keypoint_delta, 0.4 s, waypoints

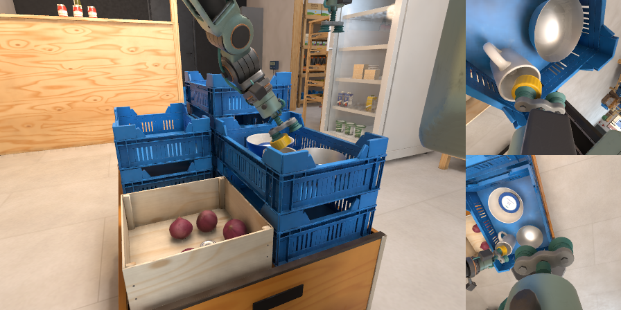R 273 -79 787, 0 100 0, 92 0 39, 40. L 125 157 586, 57 81 -12, 77 -58 -28, 0. Camera 816, 0 33 94, 100 1 0

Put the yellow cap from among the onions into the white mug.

R500500500 L498547499502499500502499500
